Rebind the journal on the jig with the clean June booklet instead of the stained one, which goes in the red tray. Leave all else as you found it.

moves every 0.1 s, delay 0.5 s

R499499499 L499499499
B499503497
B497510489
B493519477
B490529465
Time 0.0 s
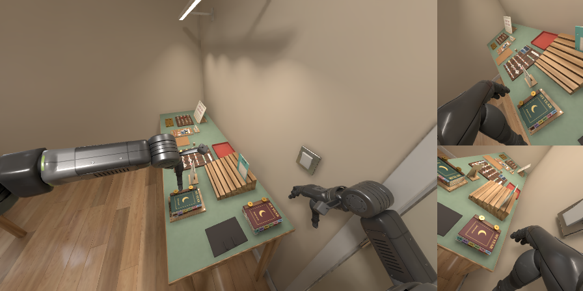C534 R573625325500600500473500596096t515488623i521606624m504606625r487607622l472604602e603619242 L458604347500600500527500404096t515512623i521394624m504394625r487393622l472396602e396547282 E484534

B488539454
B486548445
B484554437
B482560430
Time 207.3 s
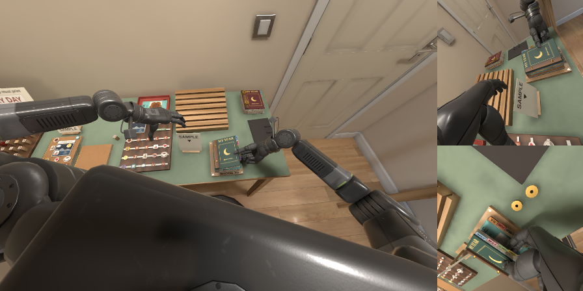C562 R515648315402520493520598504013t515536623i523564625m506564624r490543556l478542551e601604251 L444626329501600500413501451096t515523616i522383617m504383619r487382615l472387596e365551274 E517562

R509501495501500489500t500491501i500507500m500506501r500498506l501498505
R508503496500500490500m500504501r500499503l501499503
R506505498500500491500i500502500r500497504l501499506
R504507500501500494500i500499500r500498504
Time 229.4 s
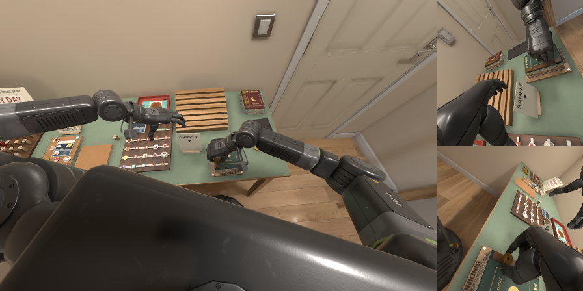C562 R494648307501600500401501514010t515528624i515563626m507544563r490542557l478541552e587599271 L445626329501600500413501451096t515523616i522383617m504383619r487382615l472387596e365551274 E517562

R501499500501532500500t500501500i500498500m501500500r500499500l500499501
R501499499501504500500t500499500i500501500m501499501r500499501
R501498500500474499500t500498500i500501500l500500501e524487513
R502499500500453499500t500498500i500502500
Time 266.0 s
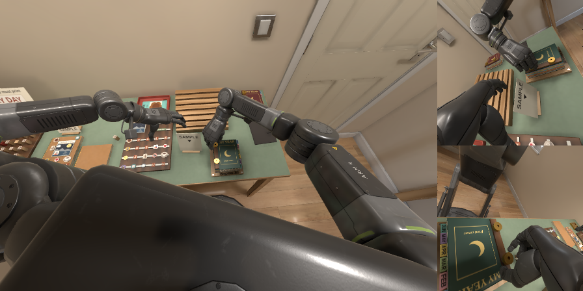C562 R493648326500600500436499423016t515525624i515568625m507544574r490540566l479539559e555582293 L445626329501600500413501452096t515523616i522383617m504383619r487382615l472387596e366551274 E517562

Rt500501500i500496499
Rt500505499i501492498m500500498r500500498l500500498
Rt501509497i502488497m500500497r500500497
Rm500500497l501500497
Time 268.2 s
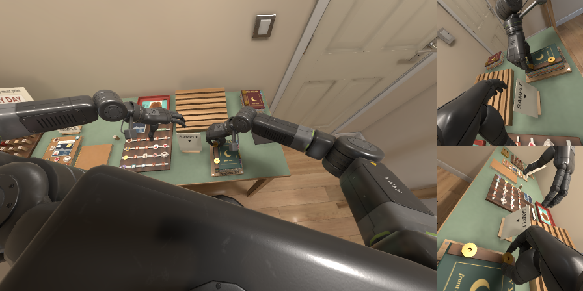C562 R493648327501600499405501531009t515530624i516563626m507545563r490542556l478541551e583588282 L445626329501600500413501451096t515523616i522383617m504383619r487382615l472387596e366551274 E517562

R501499499500551499500t502506499i501493498
R501498499501529499500t500501500i500499500
R501498499501501499500t500499500i500501500
R501498499500471499500t500499500i500502500e525486507
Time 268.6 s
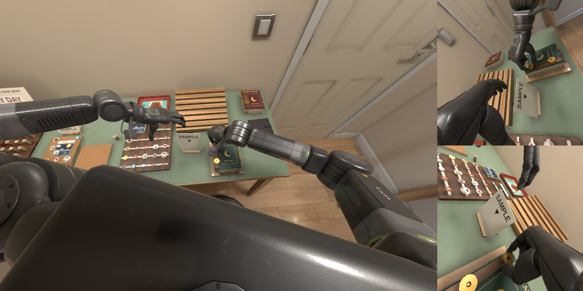C562 R492648326500600499435501576009t514530624i516563626m507545562r490543556l478542551e580598276 L445626329501600500413501451096t515523616i522383617m504383619r487382615l472387596e365551274 E517562

R502499499499450500500t500498500i500502500
R502499499499442500500t500498500i500502500
R501499499500443500500t500494500i500508500m500499503r500498502l500499502
R500499500500449501500i500508499m500498507r500499504l500499503
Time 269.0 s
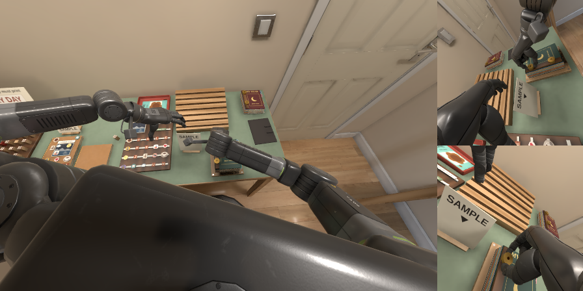C562 R493648327499600500504500600010t515529624i516563626m507545562r490543556l478542551e565609271 L445626329501600500413501451096t515523616i522383617m504383619r487382615l472387596e366551274 E517562

R500499500499453501500i500505499m499499509r500498507l501498506
R501499500499456501500t501499500i500501500l500499504
R500498500500458501500m500501505r500499503
R501498500500458501500i499499500r500500502l500500502
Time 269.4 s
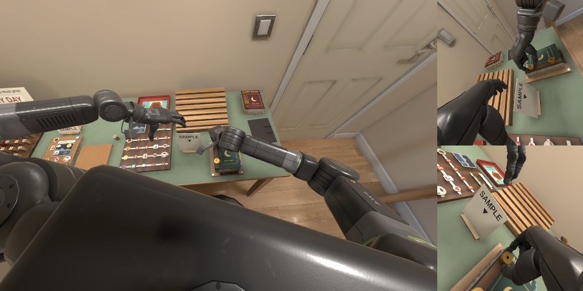C562 R493648326501600499451501587014t514527624i516567626m507545562r490543556l478542551e578601275 L445626329501600500413501451096t515523616i522383617m504383619r487382615l472387596e365551274 E517562

R500498500500455501500m500500502r500500502
R500498500500452501500r500500502
R499499499500448501500r500500502l501500501
R500500499500444500500l501500501
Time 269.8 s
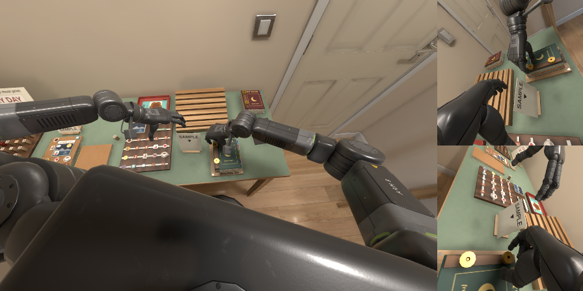C562 R493648326501600499407501536021t514522624i516573625m506543571r490541562l478540556e583588282 L445626329501600500413501451096t515523616i522383617m504383619r487382615l472387596e366551274 E517562

R500499499500454500500t500504500i500495500l501499502
R500499498500476500500i500490500
R502500499t500504500i500495500
Rt500503500i500495500
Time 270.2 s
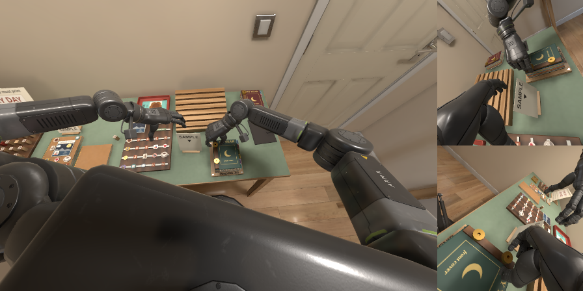C562 R493647327501600500404500473021t515522624i515573625m506543574r490541564l478540558e573585288 L445626329501600500413501451096t515523616i522383617m504383619r487382615l472387596e365551274 E517562

Rt500503500i500497500
Rt499503500
Rt500504500i500499500
Rt500502500i501495499l500500499
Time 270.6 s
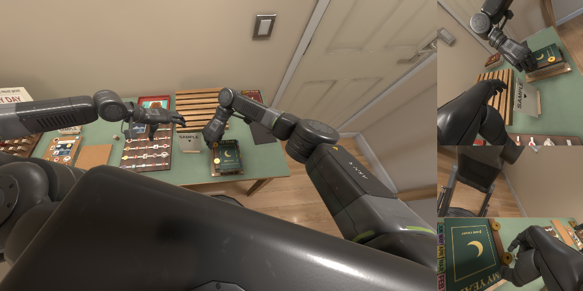C562 R493647326500600499436499423016t515525624i515568625m506543574r490541566l479539560e556582292 L445626329501600500413501451096t515523616i522383617m504383619r487382615l472387596e366551274 E517562

R501500499500512500500t501506498i502491497m500500497r500500498l500500498e513500499
R501500499501534500500t501509497i502487496r500500497l501500497
R502499499501549500500i501489497m500500497
R502499499500552501500t501510497m500500497r500500497l501501497
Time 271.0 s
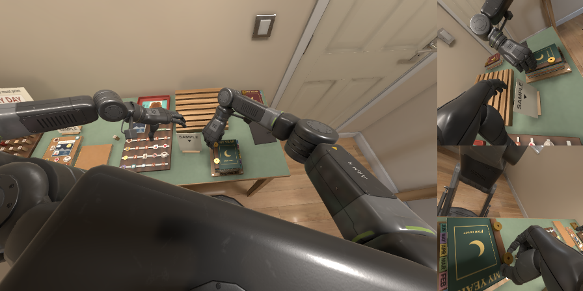C562 R493648326500600500436500423011t515528624i515565626m506543574r490541566l479539560e555582293 L445626329501600500413501452096t515523616i522383617m504383619r487382615l472387596e366551274 E517562

R501499500500550501500i501489497m500500497r500500497e540502487
R500499499500546500500t502510498m500500497l500500498
R500499499500543500500m500500497r500500497l500500498e521512484
R501499499500542501500e513524479
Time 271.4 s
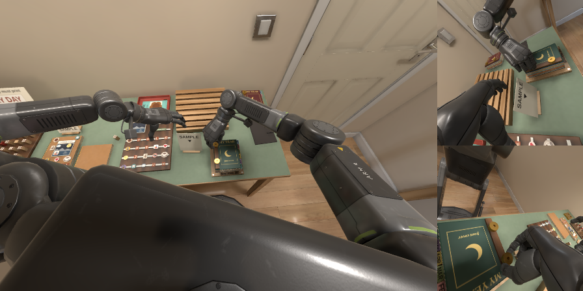C562 R493648326501600500421501438009t515529624i516563625m506543572r490541564l479539558e563583291 L445626329501600500413501451096t515523616i522383617m504383619r487382615l472387596e366551274 E517562

R501499499501543501500m500500497r500501497l500501498
R501499499501543500500
R501499499500547500500
R500500499500554500500m500501498r499501498l500501499
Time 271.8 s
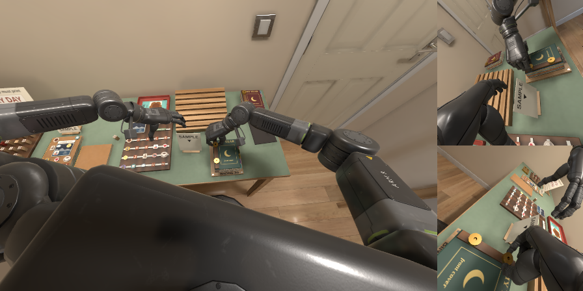C562 R492648327501600500400501504009t515529624i515563625m506543568r490541561l479540555e579584286 L445626329501600500413501451096t515523616i522383617m504383619r487382615l472387596e365551274 E517562

R500499499501558500500
R501499499501559500500i502490497
R501499499501544499500t501505499i501495499r501500500
R501498499500521499500t500499500i499500500m500499501r501500501l500499501
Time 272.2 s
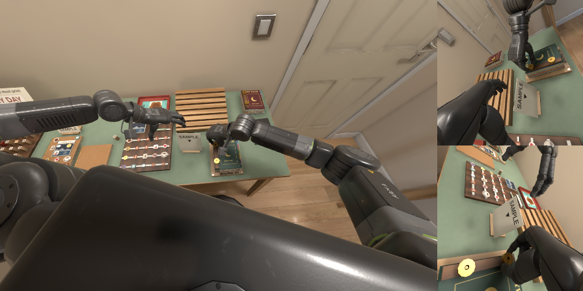C562 R492648326500600500420501560009t515529624i515563625m507544565r490541558l479540553e583594278 L445626329501600500413501451096t515523616i522383617m504383619r487382615l472387596e366551274 E517562

R501498499500491499500i499501500e507494505
R501498499499464499500t501498500i500501500
R502499499499448499500t500498500i500502500
R501499499500442500500t500497500i500503500e539467517
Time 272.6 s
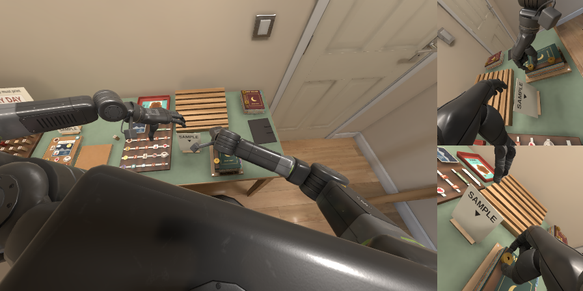C562 R492648327499600500487500599009t515529624i515563625m507545563r490542556l478541552e569608271 L445626329501600500413501451096t515523616i522383617m504383619r487382615l472387596e366551274 E517562

R500499499500444501500t500495500i500507499m500499503r499499502l501500502
R501499500499451501500i500506499m500500507r499499504l500500503
R501499500499455501500i500504500m500500506l500499503
R501499501500457501500m500501506l500500502
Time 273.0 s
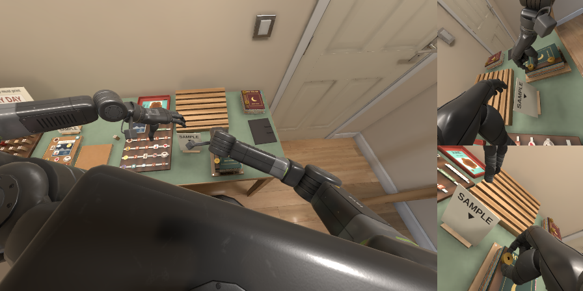C562 R493647327501600500482500598012t515528624i515565626m507544564r491542557l478540552e571607271 L445626329501600500413501451096t515523616i522383617m504383619r487382615l472387596e366551274 E517562

R501498501500458501500r500500502l500500502
R501498500500458500500r500500502l501500502
R500498499500455500500m500500502r500500502
R500499499500451501500r500500502l501500502
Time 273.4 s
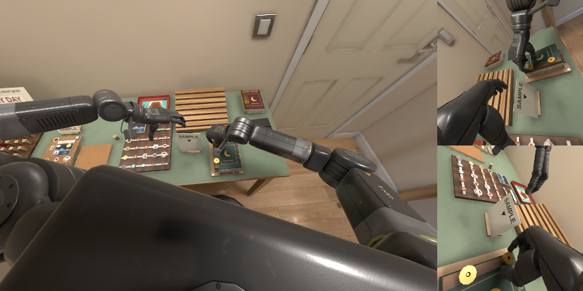C562 R492647326501600500424501564018t515524624i515570625m507543566r490541558l478540553e582593279 L445626329501600500413501451096t515523616i522383617m504383619r487382615l472387596e365551274 E517562

R500499499499447501500r500500502
R500499499500445500500t500501500i500498500r500499503l500499502
R499499499500460500500t500504500i500494500
R500500499500482500500
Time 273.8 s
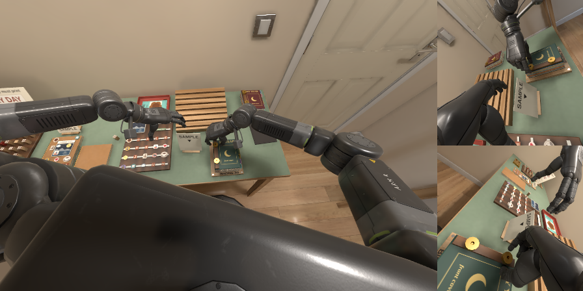C562 R493647327501600500400501509021t515522624i515573626m507544573r490541562l478540557e579586285 L445626329501600500413501451096t515523616i522383617m504383619r487382615l472387596e365551274 E517562

Rt500504500i500494500
Rt500504500i500495500
Ri500496500
Rt500504500
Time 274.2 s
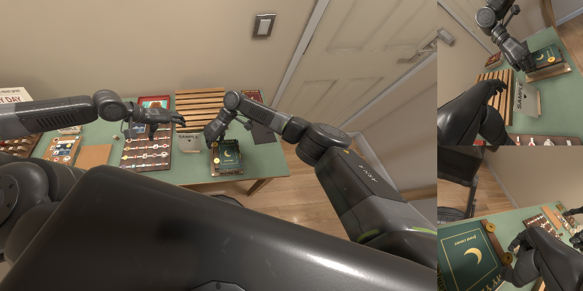C562 R492647326500600500425500434021t515522624i515572626m507543574r490541565l479539559e560583291 L445626329501600500413501451096t515523616i522383617m504383619r487382615l472387596e365551274 E517562

Rt500502500i500495499m500500499r500500499l501501499
Rt500506498i501491497m500500497r500500498l501501498
Rt501509497i502488496r500500497l501500497
Rm500500497r500500497l501500497
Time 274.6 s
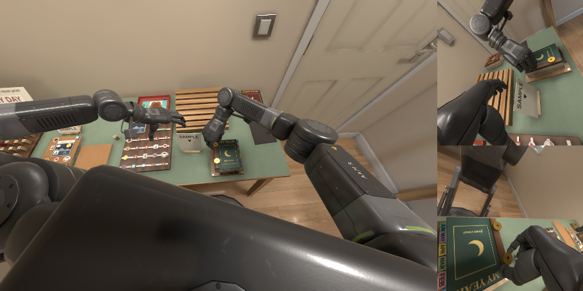C562 R493647326500600500437500423013t515527624i515565626m507543574r490540566l478539560e555582292 L445626329501600500413501451096t515523616i522383617m504383619r487382615l472387596e366551274 E517562

Rt501511497i502489497m500500497r500500497
Rm500500497r500500497l501500497
Rm500500497r500500497
R501499499500502500500m500500497r500500497l500500498
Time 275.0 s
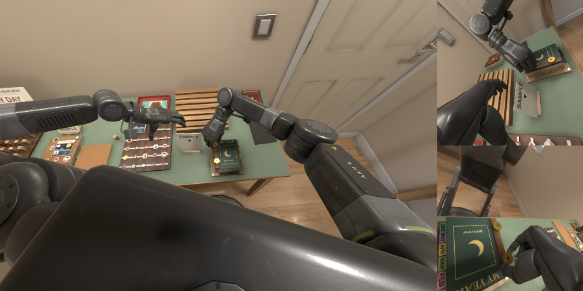C562 R492647326500600500436500423009t515529624i515563625m507544572r490540565l479539559e555582293 L445626329501600500413501451096t515523616i522383617m504383619r487382615l472387596e366551274 E517562

R501499499500519500500m500500497r500501497l500500498
R501499499501541500500e544508491
R502499499500552500500m500500497r500501498l500501498
R502499499500551501500
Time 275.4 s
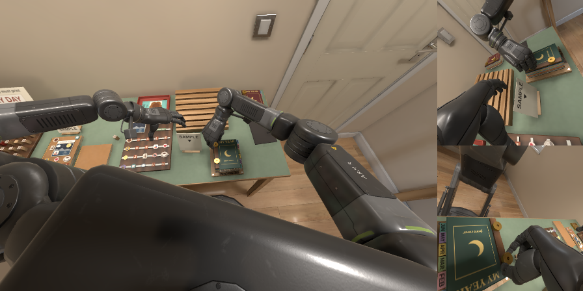C562 R492647326500600500436500423009t515529624i516563625m507544569r490540561l479539555e555582292 L445626329501600500413501451096t515523616i522383617m504383619r487382615l472387596e366551274 E517562

R501500499500548500500
R501499499501545500500i501488497m500501499r499501499l500501499
R501499499501543500500e521505488
R501499499500542501500
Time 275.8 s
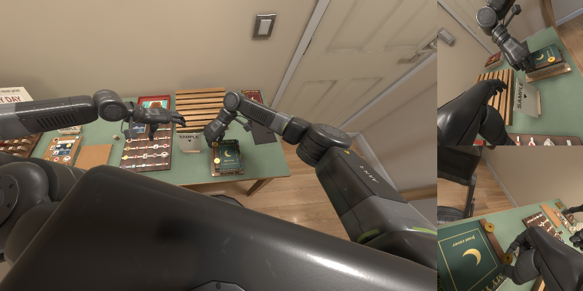C562 R493648326501600500412501452009t515529624i516563625m507544566r490540558l479539553e564584290 L445626329501600500413501451096t515523616i522383617m504383619r487382615l472387596e366551274 E517562

R501500499500542501500t503510498r500502499l500501500
R501500499500542500500t503509498i502489497
R500500499500547500500t503508498i502490497
R500500499500553500500t502507498i501491497
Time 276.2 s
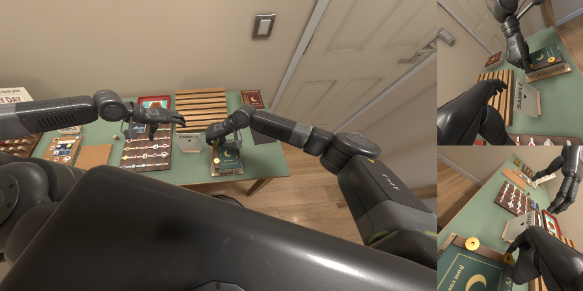C562 R492648326501600500401501517009t514529624i515563626m507544563r490541557l478541551e580586285 L445626329501600500413501451096t515523616i522383617m504383619r487382615l472387596e366551274 E517562

R500499499500558499500t502506499i501492498
R501499499500558499500t501505499i500494498
R501499499501541499500t500503500i500497500
Rt500501500i501500500
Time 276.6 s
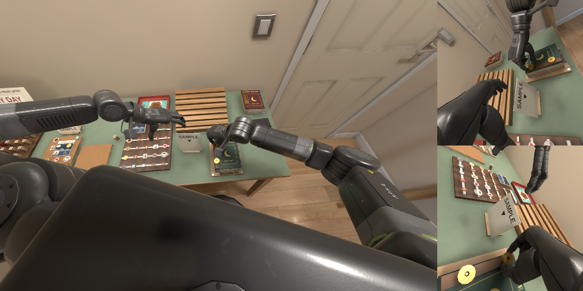C562 R492648326500600500428500569009t515529624i515563626m507545563r490543556l478542551e583593279 L445626329501600500413501451096t515523616i522383617m504383619r487382615l472387596e366551274 E517562

R501499499500485499500t500499500i500501500e512492505
R501499499499459499500t501498500i500502500
R502499499499445500500t501497500i500502500
R501499499499442500500t500496500i500504500m500500501e537465517
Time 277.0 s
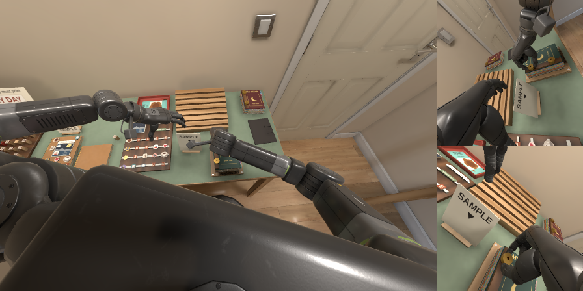C562 R492648327499600500499500600010t515528624i515563626m507545563r490543556l478542551e569607272 L445626329501600500413501451096t515523616i522383617m504383619r487382615l472387596e366551274 E517562

R501499499500446500500t500495500i500508499m500499505r500499502l500500503
R500498500500452501500m499500506r500498506l501498505
R500498500499456501500t500498500i500503500m499500506r500499504l501497504
R501498500499457501500m500500506r500497504l501498504
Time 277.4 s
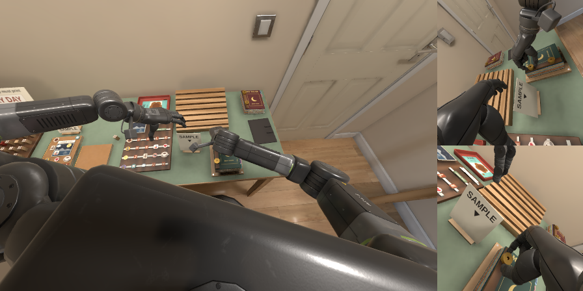C562 R493647327501600500469500595013t515527624i515566626m507545563r490543556l478542551e572605273 L445626329501600500413501451096t515523616i522383617m504383619r487382615l472387596e366551274 E517562

R501498501500457501500m500499505r500498504l500500503
R501499500500457501500
R500499499500454500500l500500502
R500499499500450500500r500501502
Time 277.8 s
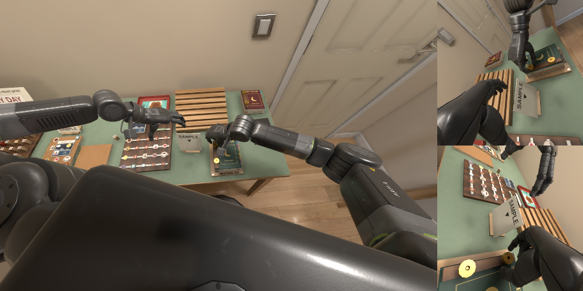C562 R492647326501600500413501550022t515522624i515573625m506544568r490541560l478541555e583591280 L445626329501600500413501451096t515523616i522383617m504383619r487382615l472387596e365551274 E517562

R499499499500446500500
R500499499499447501500t500503500i500496500
R500499499500465500500t500505500i500494500
R501499499500485500500t500505500i500494500
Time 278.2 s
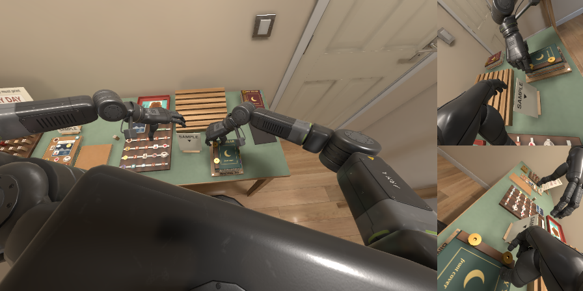C562 R493647326501600500400501490021t515522624i515573626m506543574r490539564l478540558e579585286 L445626329501600500413501451096t515523616i522383617m504383619r487382615l472387596e365551274 E517562

Rt500505500i500493500
R502500499t500504500
Rt500501500i500497499
Rt500505499i500493498m500500499r500500499
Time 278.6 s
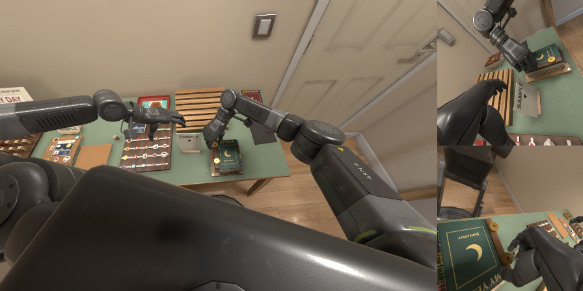C562 R492647326500600500427500432021t515522624i515572626m506543574r490540566l478539559e559583292 L445626329501600500413501451096t515523616i522383617m504383619r487382615l472387596e366551274 E517562

R500499500501504500500t501509498i501489497m500500497r500500497l501500497
R501499500501523499500t501511497i502488497e526503496
R501499500501544499500t501512497m500500497r500500497
R502499500501552501500m500500497r500500497l501501498
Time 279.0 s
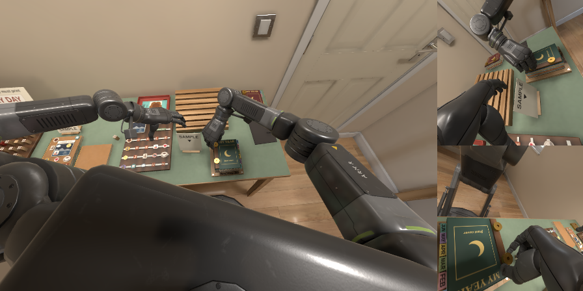C562 R492647326500600500437500423011t515528625i515564626m506543574r490540566l478539559e555582293 L445626329501600500413501451096t515523616i522383617m504383619r487382615l472387596e366551274 E517562

R502499500501551501500t501510498m500500497l501501498e545504485
R502499500500547501500i501490497m500500497r500500497l500500498
R501499499500544501500t502508498i501491497m500500497l500500498e526506486
R500500499500543501500t502505498i500494498m500500497r500501498l500500498e518519481
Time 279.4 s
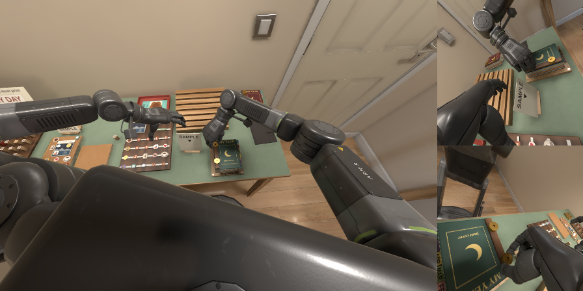C562 R493648326501600500422501438009t515529624i516562626m506543571r490540563l479539557e560582292 L445626329501600500413501451096t515523616i522383617m504383619r487382615l472387596e366551274 E517562

R501499499501543501500t502504499i500495499m500501498l500501499
R501499499501543500500t502505499m500501500r499502500
R501499499501544500500t502510498i501490498
R500500499500550500500t502511497i502488496m500500499r500501499l500500499
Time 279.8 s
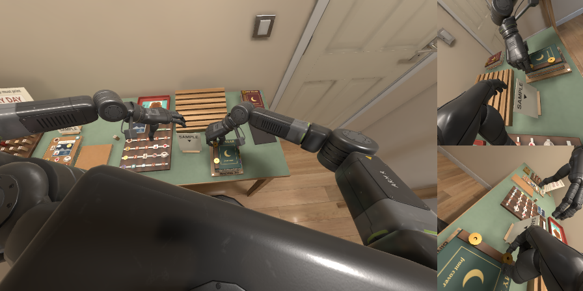C562 R492648327501600500400501503009t514529624i516563626m506544568r490540560l479540554e578585287 L445626329501600500413501451096t515523616i522383617m504383619r487382615l472387596e365551274 E517562

R500500500500556501500t502509498i501490497r500501498l500501499
R501499500501559500500t502506499i501492498
R501499499501554500500t501504499i500495499
R501499499501534499500t500502500i500499500r500500501l500499500
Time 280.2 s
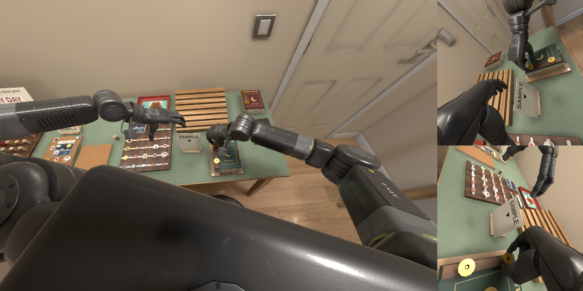C562 R492648326501600500416501554010t515529624i515564626m506544565r490541558l479541553e583592279 L445626329501600500413501451096t515523616i522383617m504383619r487382615l472387596e366551274 E517562

R501498499500507499500t500500499i500501500m500500501l500499501
R501499500499476499500t500499500i500501500e520489507
R501499500499454499500t500498500i500501500
R502499500500443499500t500497500i500502499e543469515
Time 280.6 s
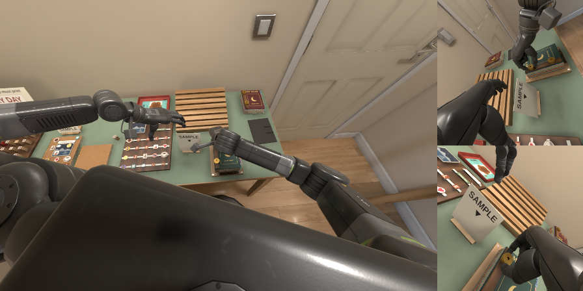C562 R492648327500600500486500599010t515529624i515563626m507544564r490542557l478542552e572606272 L445626329501600500413501451096t515523616i522383617m504383619r487382615l472387596e366551274 E517562

R501499499500443500500t500494500i500507499m500500502r500499501l501500501
R501499500499447500500t500494500i500508499m500501503r500500503l501498503
R500498500499453501500t501496500i500505500m500501504r500501504
R501498500499457501500t501499500m500500505r500501504l500500502
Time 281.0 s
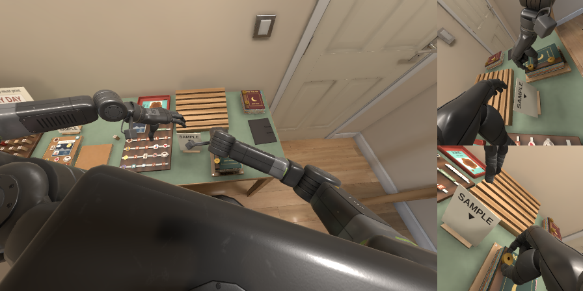C562 R492648327501600500482500598012t514528624i515565626m507544565r490542558l478541553e568609271 L445626329501600500413501451096t515523616i522383617m504383619r487382615l472387596e366551274 E517562

R501498500500458501500m500499505r500500502l500500502
R501498500500458501500i500499500m500499504r500500502l501499502e485483517
R501499500500456500500r500499501l501499503
R501499500500453500500r500499501
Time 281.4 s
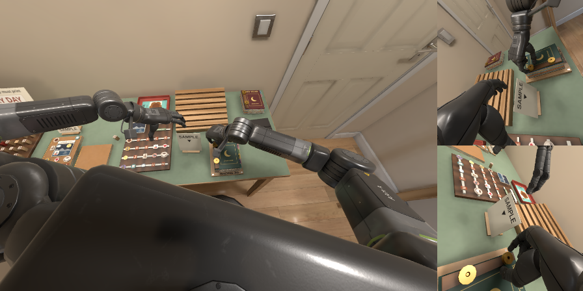C562 R492648326502600500419501558022t514522624i515572625m507545568r490542560l479540555e581595278 L445626329501600500413501451096t515523616i522383617m504383619r487382615l472387596e365551274 E517562

R499499499499449500500r500499501
R499499499499445500500r500499501
R500499499500451500500t500504500i500496500r500499502
R501499499500472500500t500505500
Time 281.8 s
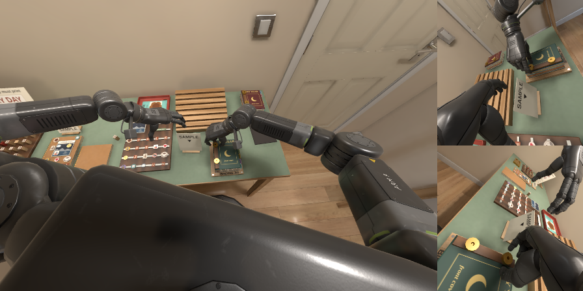C562 R492648326501600501400501502022t515522624i515572625m507544573r490542564l479539557e580586285 L445626329501600500413501451096t515523616i522383617m504383619r487382615l472387596e365551274 E517562

R502499499500490500500i500496500
Rt500504500i500496500
Rt500504500i500496500
Rt500504500i500496500
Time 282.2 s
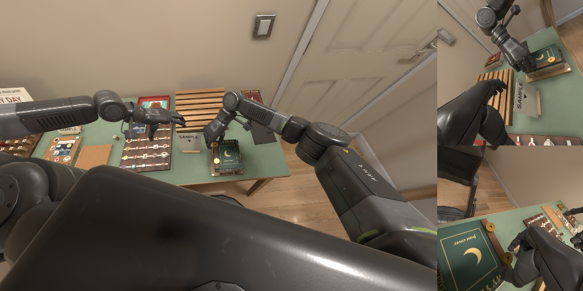C562 R492648326501600500419501441021t515522624i515572625m507544574r490541565l479538559e563583291 L445626329501600500413501451096t515523616i522383617m504383619r487382615l472387596e365551274 E517562

Rt500502499
Rt500506498i500493498m500500499r500500498l500501499
Rt500510497i501490497m500500497r500500497l500500497
Rl501500497
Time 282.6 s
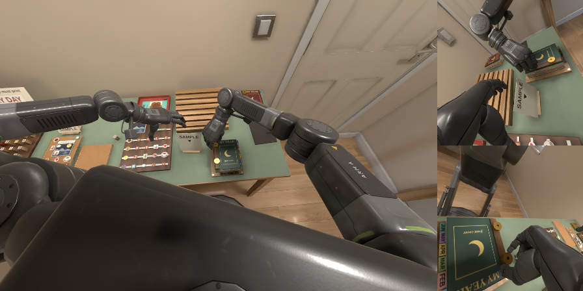C562 R493648326500600500436500423013t515527624i515567625m507544574r490541566l479539559e555582293 L445626329501600500413501451096t515523616i522383617m504383619r487382615l472387596e366551274 E517562

Rt501510497i502491497m500500497r500500497l501500497
Rm500500497r500500497
Rm500500497l500500498
Rt500510498m500500497r500500497l500500498
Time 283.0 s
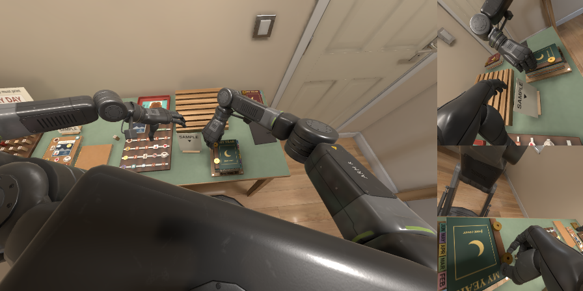C562 R492648326500600500436500423009t515529624i515564625m507544573r490541565l479539559e555582293 L445626329501600500413501451096t515523616i522383617m504383619r487382615l472387596e366551274 E517562

R501499499500509500500
R501499499501530500500m500500497r500501497l500501498e533506495
R501499500501548500500
R502499499500553501500t501510497m500500497r500501498
R501499499500550501500e541502487
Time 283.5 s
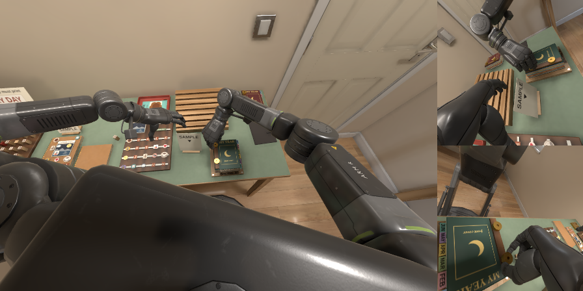C562 R492648326500600500436500423009t516530623i516564625m507544569r490540561l479539555e555582293 L445626329501600500413501451096t515523616i522383617m504383619r487382615l472387596e366551274 E517562

R500500499500546501500i501490498m500501498r499501498l500501499
R500499499500543501500e522510485
R500499499500542501500e514522480
R501500499500543500500
